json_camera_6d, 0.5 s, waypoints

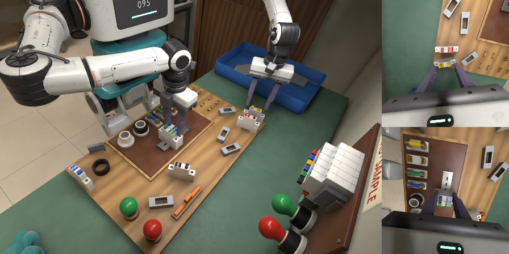R -56 1 713, -8 68 73, 77 51 -39, 44. L 246 -87 797, -7 67 74, -95 -28 16, 57. Base. Camera 613, 8 -67 -74
{"right": {"position": [-0.056, 0.001, 0.713], "rotation": [0.632, -0.535, 0.561, 0.771, 0.507, -0.386], "gripper": 0.044}, "left": {"position": [0.246, -0.087, 0.797], "rotation": [-0.313, 0.686, -0.657, -0.947, -0.280, 0.160], "gripper": 0.057}, "base": [0.000, 0.000, 0.000]}

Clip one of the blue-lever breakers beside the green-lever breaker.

{"right": {"position": [-0.056, -0.001, 0.713], "rotation": [0.629, -0.539, 0.560, 0.773, 0.506, -0.382], "gripper": 0.034}, "left": {"position": [0.245, -0.068, 0.818], "rotation": [-0.314, 0.686, -0.657, -0.947, -0.281, 0.159], "gripper": 0.057}, "base": [0.000, 0.000, 0.000]}
